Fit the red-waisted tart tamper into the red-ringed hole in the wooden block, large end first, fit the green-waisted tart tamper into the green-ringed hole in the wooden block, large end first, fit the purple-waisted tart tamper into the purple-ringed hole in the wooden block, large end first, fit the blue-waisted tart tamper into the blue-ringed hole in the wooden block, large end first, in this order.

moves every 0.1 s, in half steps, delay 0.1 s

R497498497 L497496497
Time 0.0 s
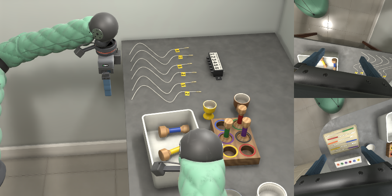C542 R525711380500600500498500600110e508671255 L466724514500600500498500600110e358724547

L513500498500500497500
L535506499500502494460e533500505
L567512500499506492460e553504509
L591516500499506486460e563502510
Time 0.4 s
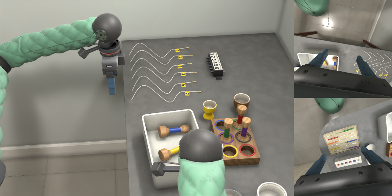C542 R525711380500600500498500600110e508671255 L474726514503600499500501600070e363725548

R500496497 L606520500499506483476e570494508
L609520500499508483500e571488507
L612518500499508483500e563476507
L612522500500508482500
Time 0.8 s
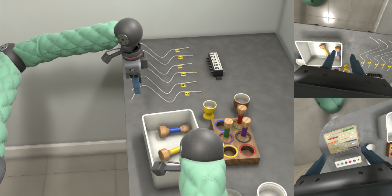C542 R525711380500600500498500600110e508671255 L496731514514599497505502600046e376723549

R496498499 L613522501500508482500
L613520501499508480500
L613520501497508482500
L612522500497508482500
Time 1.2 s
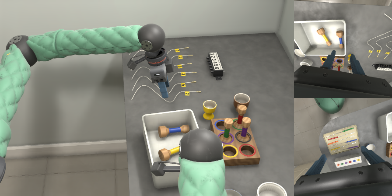C542 R525711380500600500498500600110e508671255 L520736515525597495511502599046e388714549

L610522498500508482500
L610520498500508482500e569444491
L612518500499508480500e571440488
L611516501499508480500
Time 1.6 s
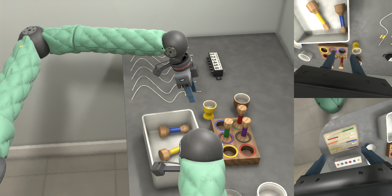C542 R525711380500600500498500600110e508671255 L540741515534594493516502599046e398706548

L612520500497508482500e582436479
L609520500499508483500
L596514499499506483500
L574512498499506486500e569460476
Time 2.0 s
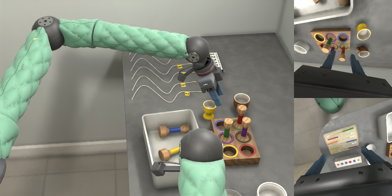C542 R525711380500600500498500600110e508671255 L564746515544589489522501598046e412694545

R497496497 L547506498e550466480
hold
hold
L497498497
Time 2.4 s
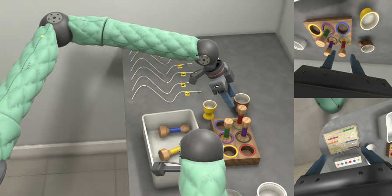C542 R525711380500600500498500600110e508671255 L572747515548587488524500597046e420688542

hold
hold
L497496497
L494492498
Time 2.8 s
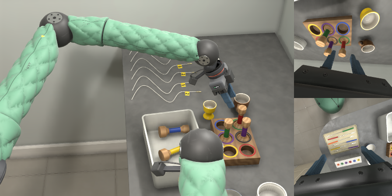C542 R525711380500600500498500600110e508671255 L572747515548587488524500597046e420688542

hold
hold
hold
hold
L505514497
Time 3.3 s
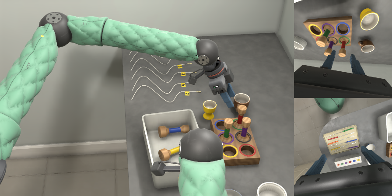C542 R525711380500600500498500600110e508671255 L572747515548587488524500597046e420688542

L514534496501500498500
L525560493e552480479
L532572491e562478475
L533568489e569474470
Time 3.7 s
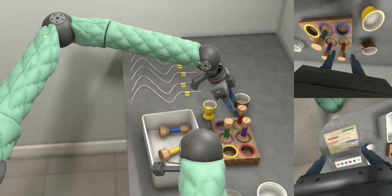C542 R525711380500600500498500600110e508671255 L576757514548587488524500597046e427685539

L526558491e565482472
L518540492e551492478
L510526495e540504485
L503512497
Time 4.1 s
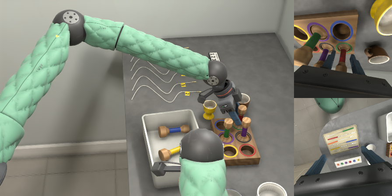C542 R525711380500600500498500600110e508671255 L581768513549587488524500597046e433683536

hold
hold
L498494499500500500460
L500496497500500500460
L497496497500500500460
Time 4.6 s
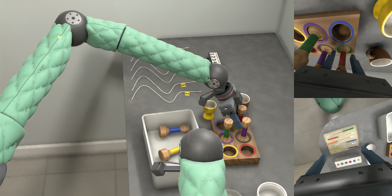C542 R525711380500600500498500600110e508671255 L582770513549587488524500597046e434683535

L497496497500500500475
hold
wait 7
L497494497
L497492497
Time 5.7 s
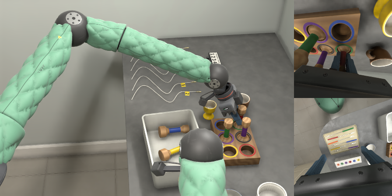C542 R525711380500600500498500600110e508671255 L582770513549587488524500597017e435683535

hold
hold
hold
L498466499
L498434499
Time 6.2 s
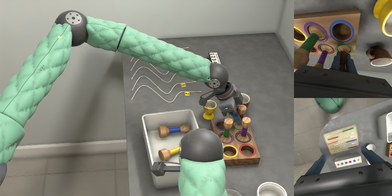C542 R525711380500600500498500600110e508671255 L582769513549587488524500597017e434683535

L497406497500496500500
L497400495500490500500
L498392490500482500500
L499392486500478500500
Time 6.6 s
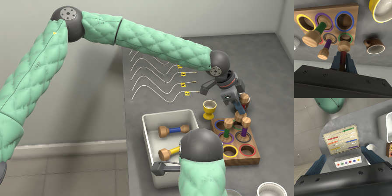C542 R525711380500600500498500600110e508671255 L582751512549586490519500598017e431676535

L501394472500474500500
L501404456500474500500
L504430432502474501500
L505456412500474500500e547444456
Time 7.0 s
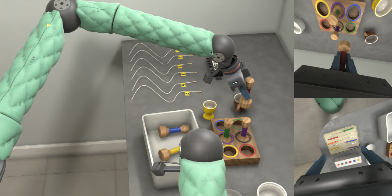C542 R525711380500600500498500600110e508671255 L583731506550586499501500600017e432663529

L506486402500472500500e553450451
L502512409500474500500
L501550429500474500500
L500578455500474500500
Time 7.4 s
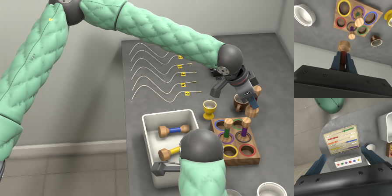C542 R525711380500600500498500600110e508671255 L584729489550586508484500599017e438655522

L498596477500474500500
L496594489500476500500
L497578495500480500500
L495556496500486500500
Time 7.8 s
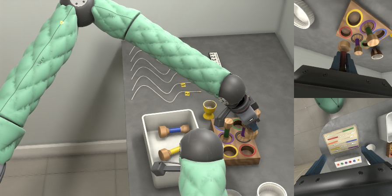C542 R525711380500600500498500600110e508671256 L584748483547587517466500594017e447653516

L495526496
L496506499
hold
hold
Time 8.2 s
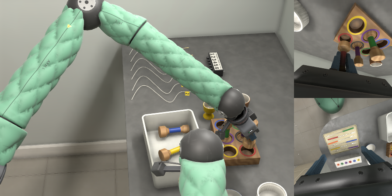C542 R525711380500600500498500600110e508671255 L584756483546587520460500592017e451654514

L498508499
L498522499498500499500
L498528499
L497526497
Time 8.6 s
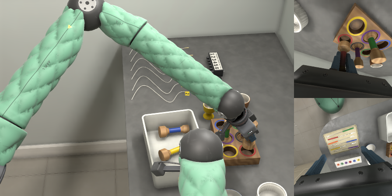C542 R525711380500600500498500600110e508671256 L584759483546587519460501592017e452655514

L497524497
L497520497501500498500
L498518499
L498518499
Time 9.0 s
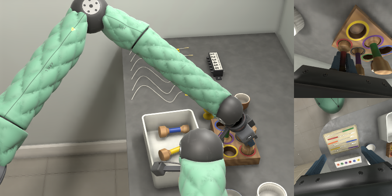C542 R525711380500600500498500600110e508671255 L584765483547586520460501592017e454657514

L498520499
L497518497
L497508497
hold
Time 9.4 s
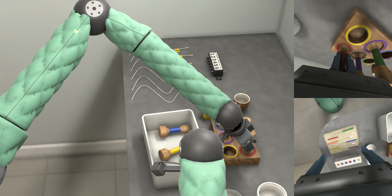C542 R525711380500600500498500600110e508671255 L584770483546586520460501592017e456658514

hold
L498498499500500500529
hold
hold
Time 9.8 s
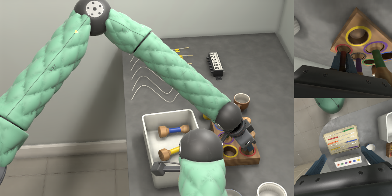C542 R525711380500600500498500600110e508671255 L584770483547586520460501592027e456659514

hold
L497494497
hold
hold
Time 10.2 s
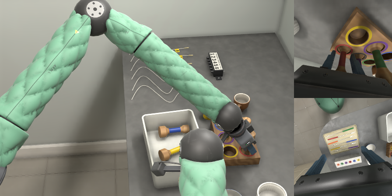C542 R525711380500600500498500600110e508671255 L584770483547586520460501592046e456659514

hold
L493484496
L485468492
L475446489
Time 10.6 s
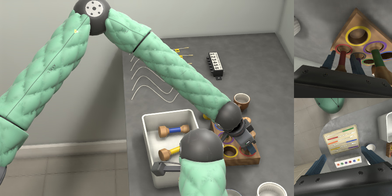C542 R525711380500600500498500600110e508671255 L584768483547586520460501592046e455658514

L469432486
L465422485
L462420488
L451436508500504500500
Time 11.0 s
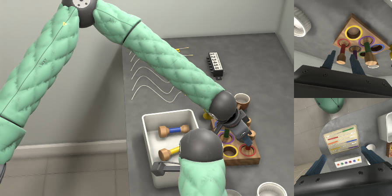C542 R525711380500600500498500600110e508671255 L577755480547586520460501592046e447653516

L437454533500510500500
L427478553500514503500
L427490559500514503500
L441498549502512501500e439548548
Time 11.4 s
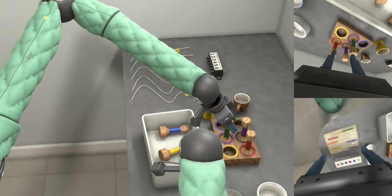C542 R525711380500600500498500600110e508671256 L563747489548587515468501595046e427656528

L458498535500508500500
L477498517
hold
L497496497502500501500
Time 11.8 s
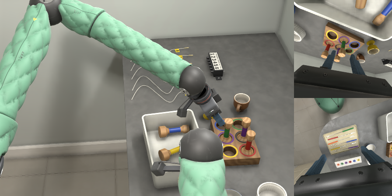C542 R525711380500600500498500600110e508671255 L558747494548587513472501596046e419662534

R497496497
hold
hold
L497496497
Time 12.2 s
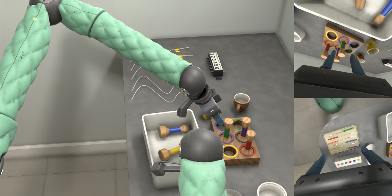C542 R525711380500600500498500600110e508671255 L558747494548587514472500596046e419662534

L501506498
L509522502
R498498499 L519544506
L529566509
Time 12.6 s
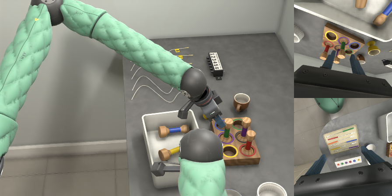C542 R525711379500600500498500600110e508671255 L560752495548587514472500596046e422662533

L533574508
L529562507
L522546506
L513530503
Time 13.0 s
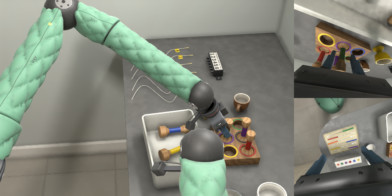C542 R525711380500600500498500600110e508671255 L566767497547587514472500596046e432665530

L507518501
hold
hold
hold
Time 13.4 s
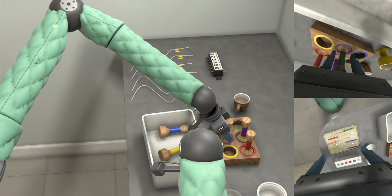C542 R525711380500600500498500600110e508671255 L568769497548587514472500596046e434665530

L498496499501500498460
L498496499501500498460
L497496497500500500460
L497496497500500500464
hold
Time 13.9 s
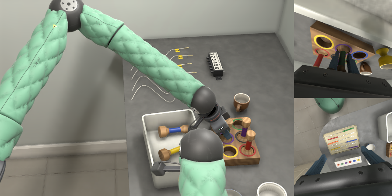C542 R525711380500600500498500600110e508671255 L568770497548587514472500596017e434665530

hold
hold
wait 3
L498466499
L495436503
